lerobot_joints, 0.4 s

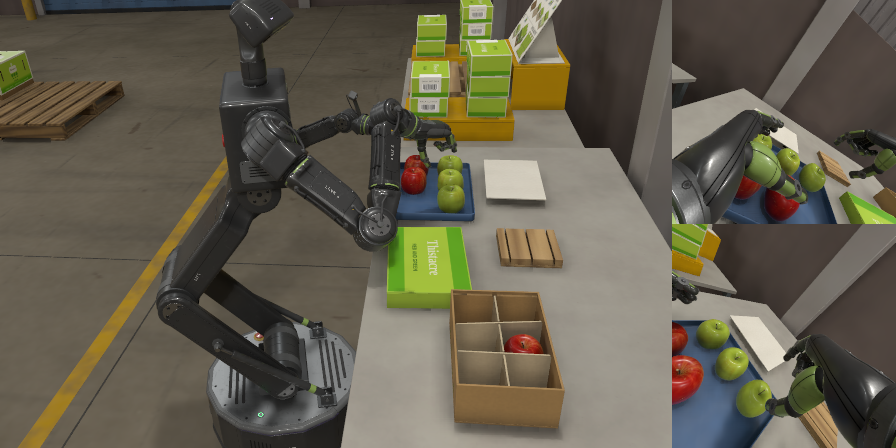R joints 48 26 -37 128 24 -96 39, 488 -88 1015, 32 8 -94, 91 25 33, 44, tips 15 6 125, 15 87 125, 7 43 74, -10 40 66, -22 39 59. L joints -2 36 -10 132 43 -30 71, 440 109 994, 31 -92 -22, -94 -28 -18, 96, tips 15 12 123, 21 -106 124, 4 -106 125, -13 -107 122, -28 -104 102. Torso joints 391. Base. Camera 77 -1564 1693, 7 86 -50, 99 -11 -5
{"right_j1.pos": 47.6, "right_j2.pos": 26.1, "right_j3.pos": -36.9, "right_j4.pos": 128.2, "right_j5.pos": 24.5, "right_j6.pos": -95.9, "right_j7.pos": 38.7, "right_grip.pos": 46, "right_thumb_x.pos": 14.8, "right_thumb_y.pos": 6.0, "right_thumb_z.pos": 124.6, "right_index_x.pos": 15.2, "right_index_y.pos": 87.4, "right_index_z.pos": 125.4, "right_middle_x.pos": 6.6, "right_middle_y.pos": 43.2, "right_middle_z.pos": 74.3, "right_ring_x.pos": -9.8, "right_ring_y.pos": 40.1, "right_ring_z.pos": 65.7, "right_little_x.pos": -21.6, "right_little_y.pos": 39.3, "right_little_z.pos": 59.1, "left_j1.pos": -2.4, "left_j2.pos": 35.7, "left_j3.pos": -9.7, "left_j4.pos": 132.1, "left_j5.pos": 42.6, "left_j6.pos": -30.1, "left_j7.pos": 71.1, "left_grip.pos": 100, "left_thumb_x.pos": 15.0, "left_thumb_y.pos": 12.0, "left_thumb_z.pos": 123.1, "left_index_x.pos": 21.1, "left_index_y.pos": -105.6, "left_index_z.pos": 124.2, "left_middle_x.pos": 4.0, "left_middle_y.pos": -106.2, "left_middle_z.pos": 125.3, "left_ring_x.pos": -12.6, "left_ring_y.pos": -106.9, "left_ring_z.pos": 121.5, "left_little_x.pos": -28.1, "left_little_y.pos": -104.4, "left_little_z.pos": 102.2, "t1.pos": 391.2, "forward.pos": 0.0, "left.pos": 0.0, "turn_left.pos": 0.0}

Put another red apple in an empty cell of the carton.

{"right_j1.pos": 57.4, "right_j2.pos": 13.0, "right_j3.pos": -45.2, "right_j4.pos": 117.1, "right_j5.pos": 35.1, "right_j6.pos": -104.5, "right_j7.pos": 38.7, "right_grip.pos": 46, "right_thumb_x.pos": 15.6, "right_thumb_y.pos": 6.3, "right_thumb_z.pos": 124.6, "right_index_x.pos": 15.3, "right_index_y.pos": 87.4, "right_index_z.pos": 125.4, "right_middle_x.pos": 6.6, "right_middle_y.pos": 43.2, "right_middle_z.pos": 73.6, "right_ring_x.pos": -9.9, "right_ring_y.pos": 40.2, "right_ring_z.pos": 65.8, "right_little_x.pos": -21.4, "right_little_y.pos": 39.3, "right_little_z.pos": 59.2, "left_j1.pos": -2.5, "left_j2.pos": 35.7, "left_j3.pos": -9.7, "left_j4.pos": 132.1, "left_j5.pos": 42.7, "left_j6.pos": -29.9, "left_j7.pos": 71.0, "left_grip.pos": 100, "left_thumb_x.pos": 15.0, "left_thumb_y.pos": 12.0, "left_thumb_z.pos": 123.1, "left_index_x.pos": 21.1, "left_index_y.pos": -105.6, "left_index_z.pos": 124.2, "left_middle_x.pos": 4.0, "left_middle_y.pos": -106.2, "left_middle_z.pos": 125.3, "left_ring_x.pos": -12.6, "left_ring_y.pos": -106.9, "left_ring_z.pos": 121.5, "left_little_x.pos": -28.2, "left_little_y.pos": -104.4, "left_little_z.pos": 102.2, "t1.pos": 391.8, "forward.pos": -0.1, "left.pos": -0.2, "turn_left.pos": 0.0}
